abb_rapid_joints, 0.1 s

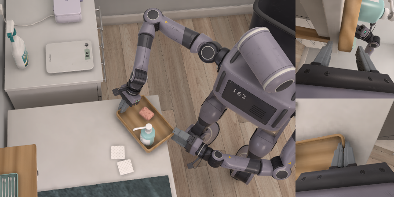R joints 44 91 -52 119 -112 64 49, 411 -453 28, 41 -11 -91, -26 -96 0, 6. L joints 29 6 -61 88 -77 26 17, 361 -190 18, 6 -100 0, 0 0 100, 60. Torso joints 227. Camera 1089 77 1706, -41 -25 -88, -59 80 6
T_ROB_R: MoveAbsJ [43.5,91.1,-52.3,119.0,-112.3,64.5,49.3], vmax, fine, tool0;
T_ROB_R: g_MoveTo 5.6;
T_ROB_L: MoveAbsJ [28.8,6.2,-61.4,88.4,-77.0,26.4,16.5], vmax, fine, tool0;
T_ROB_L: g_MoveTo 59.7;
Set_torso [227.3];

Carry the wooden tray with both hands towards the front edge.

T_ROB_R: MoveAbsJ [43.3,91.5,-52.4,119.9,-113.3,65.1,52.6], vmax, fine, tool0;
T_ROB_R: g_MoveTo 0.0;
T_ROB_L: MoveAbsJ [26.4,13.1,-58.5,95.7,-76.5,28.9,17.7], vmax, fine, tool0;
